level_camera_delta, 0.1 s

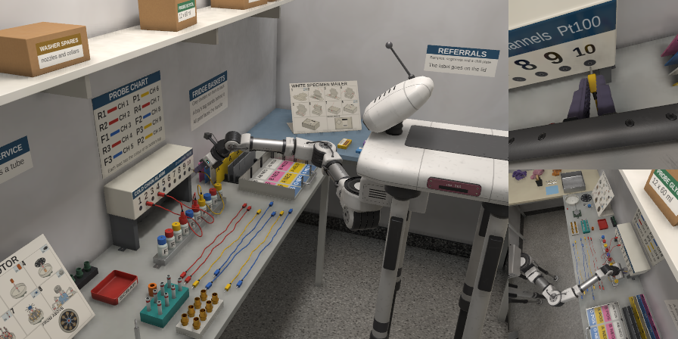R -235 905 1919, -68 68 28, 39 0 92, 11. Base. Camera 1934, 0 43 90, 100 0 0

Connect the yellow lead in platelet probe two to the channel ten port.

R494500502500500500489
